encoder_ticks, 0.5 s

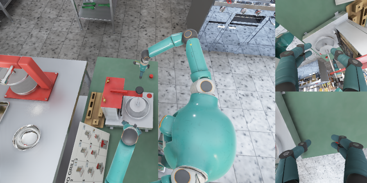R joints 106 88 -123 101 102 -50 109, 437 -431 135, 6 1 -100, 12 -99 -1, 54, tips 0 -36 145, 12 35 146, -12 35 147. L joints 67 50 -34 134 -95 93 72, 342 54 284, 10 -42 -90, 94 -25 22, 50, tips 0 34 146, 12 -33 147, -12 -33 147. Torso joints 467. Base. Camera 273 290 1174, 12 -47 -88, -94 -34 5
3255,3050,654,3200,3208,1478,3290,54,0,-36,145,12,35,146,-12,35,147,2809,2613,1658,3576,961,3101,2866,50,0,34,146,12,-33,147,-12,-33,147,467,0,0,2048

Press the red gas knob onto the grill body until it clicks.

3111,3140,622,3199,3167,1656,3194,54,0,-36,146,12,35,147,-12,35,147,2809,2613,1658,3575,961,3101,2865,50,0,34,145,12,-34,147,-12,-33,147,467,0,0,2048
